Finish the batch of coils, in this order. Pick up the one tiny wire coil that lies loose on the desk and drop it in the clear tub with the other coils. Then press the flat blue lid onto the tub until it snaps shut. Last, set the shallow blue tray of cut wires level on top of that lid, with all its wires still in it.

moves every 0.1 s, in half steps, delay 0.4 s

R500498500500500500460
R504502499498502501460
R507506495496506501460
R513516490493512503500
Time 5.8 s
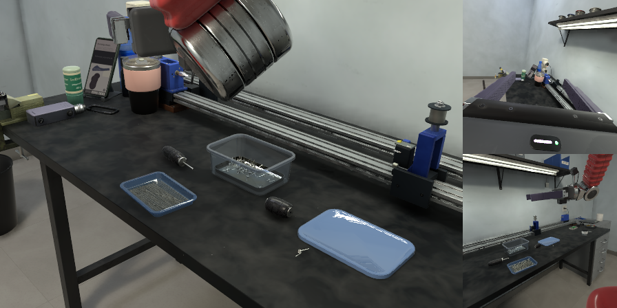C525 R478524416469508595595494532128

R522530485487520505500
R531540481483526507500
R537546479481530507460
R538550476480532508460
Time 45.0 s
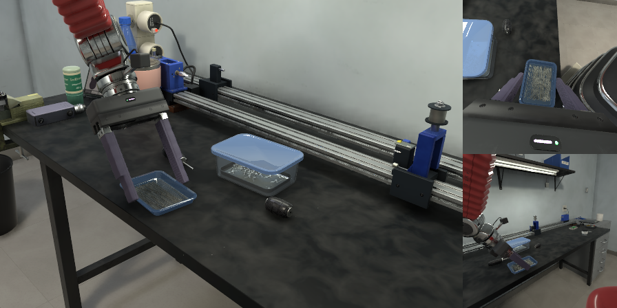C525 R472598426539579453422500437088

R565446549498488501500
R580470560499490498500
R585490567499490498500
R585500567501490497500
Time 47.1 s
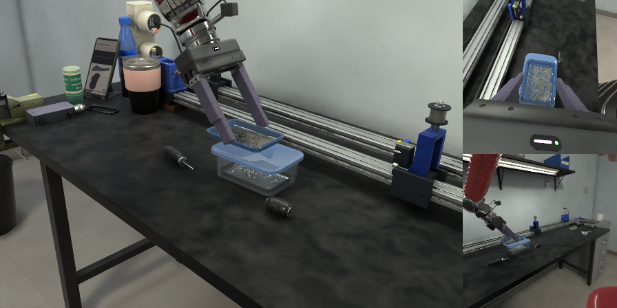C525 R510581449546579460434500425088

R500506500
hold
hold
R500500500500500500520
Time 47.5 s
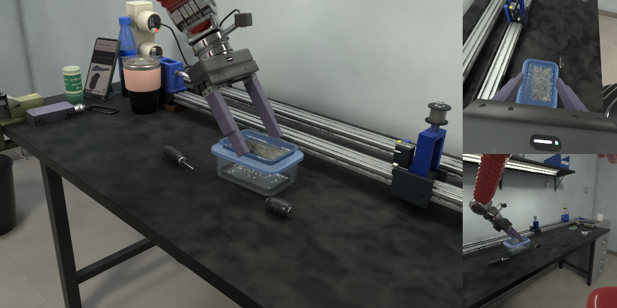C525 R516585444546579460434500425088

R500496500
R496486501
R491472506
R481448516
R470430527
R461422533
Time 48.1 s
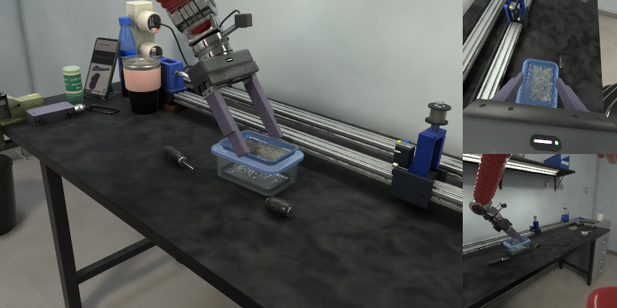C525 R516585444546579460434500425088

R461428531
R469444525
R481464516
R492482507
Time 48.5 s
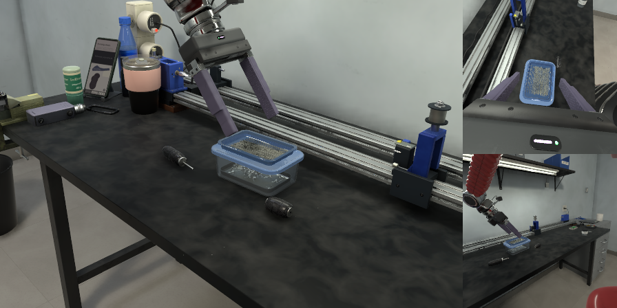C525 R511574448546579460434500425108

hold
hold
hold
hold
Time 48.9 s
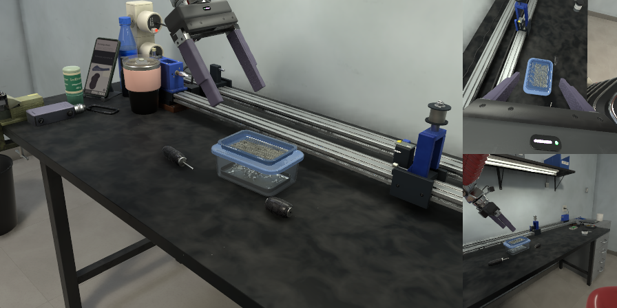C525 R506564453546579460434500425108

hold
hold
hold
hold
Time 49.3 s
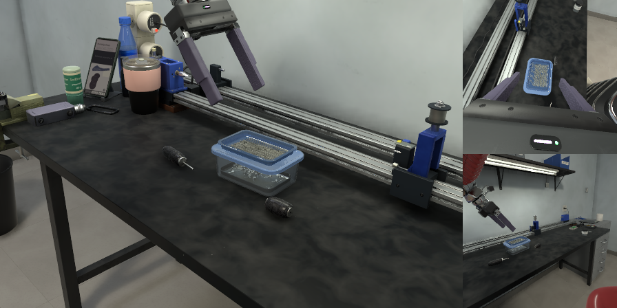C525 R505564453546579460434500425108

hold
hold
hold
hold
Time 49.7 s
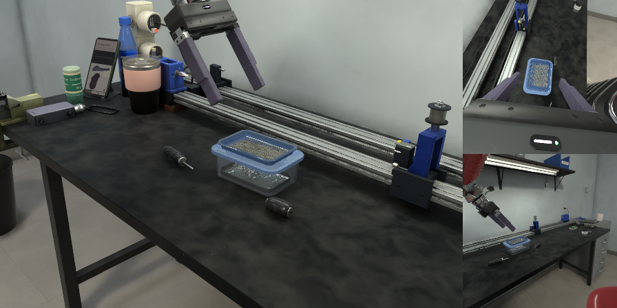C525 R505564453546579460434500425108

done
